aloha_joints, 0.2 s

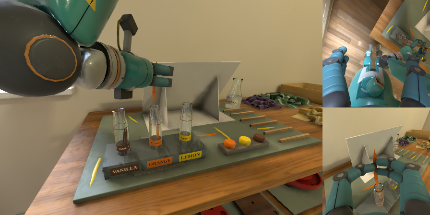R joints 120 34 -126 119 -99 116 84, 410 -292 248, 32 -93 -20, -95 -32 -1, 0, tips 0 -10 129, 12 7 130, -12 7 130. L joints 122 32 -67 71 -69 107 -19, 439 -22 428, 1 0 -100, 0 -100 0, 126, tips 0 75 145, 12 -74 147, -12 -74 147. Torso joints 479. Base. Head -46 21. Camera 173 -67 293, 65 -67 -36, -72 -70 0
[2.124, 0.559, -1.168, 1.247, -1.204, 1.874, -0.329, 1.00, 0.000, 0.075, 0.145, 0.012, -0.074, 0.147, -0.012, -0.074, 0.147, 2.088, 0.598, -2.208, 2.080, -1.731, 2.019, 1.461, 0.00, 0.000, -0.010, 0.129, 0.012, 0.007, 0.130, -0.012, 0.007, 0.130, 0.479, 0.000, 0.000, 0.000, -0.799, 0.368]

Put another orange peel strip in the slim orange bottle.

[2.123, 0.559, -1.169, 1.247, -1.204, 1.873, -0.330, 1.00, 0.000, 0.075, 0.145, 0.012, -0.074, 0.147, -0.012, -0.074, 0.147, 2.086, 0.585, -2.221, 2.081, -1.726, 2.003, 1.474, 0.00, 0.000, -0.008, 0.128, 0.012, 0.006, 0.129, -0.012, 0.005, 0.129, 0.479, 0.000, 0.000, 0.000, -0.797, 0.366]
